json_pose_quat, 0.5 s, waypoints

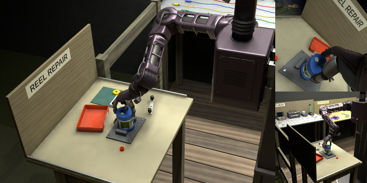R 473 0 89, 0 0 -100, 100 1 0, 64, tips 12 3 105, 20 79 106, 5 79 105, -8 33 54, -18 33 49. Base. Camera -99 1067 1075, 35 -73 -59, -92 -39 -6
{"arm": {"position": [0.473, 0.000, 0.089], "rotation": [0.001, 0.705, 0.709, 0.000], "gripper": 0.064, "thumb": [0.012, 0.003, 0.105], "index": [0.020, 0.079, 0.106], "middle": [0.005, 0.079, 0.105], "ring": [-0.008, 0.033, 0.054], "little": [-0.018, 0.033, 0.049]}, "base": [0.000, 0.000, 0.000]}

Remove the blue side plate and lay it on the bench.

{"arm": {"position": [0.474, -0.001, 0.109], "rotation": [0.002, 0.705, 0.709, 0.000], "gripper": 0.049, "thumb": [0.014, 0.023, 0.104], "index": [0.019, 0.069, 0.107], "middle": [0.005, 0.068, 0.104], "ring": [-0.008, 0.033, 0.051], "little": [-0.017, 0.033, 0.045]}}
